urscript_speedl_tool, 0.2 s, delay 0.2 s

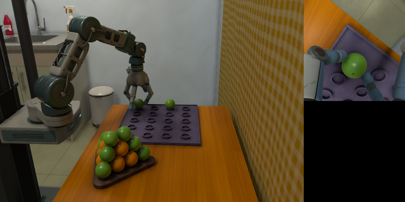R -81 532 1325, 0 100 0, 97 0 -26, 46, tips 0 -32 158, 124 0 138, 0 33 158, -124 0 139. Base. Camera 580, -1 37 93, 100 3 0

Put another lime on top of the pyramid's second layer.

speedl(in_tool([-0.008, 0.002, -0.075, 0.00, 0.00, 0.00]), a=5)
rq_move(210)
set_thumb([0.000, 0.000, 0.000])
set_index([-0.015, 0.000, 0.014])
set_middle([0.000, 0.000, 0.000])
set_ring([0.014, 0.000, 0.008])
set_base([0.000, 0.000, 0.00])
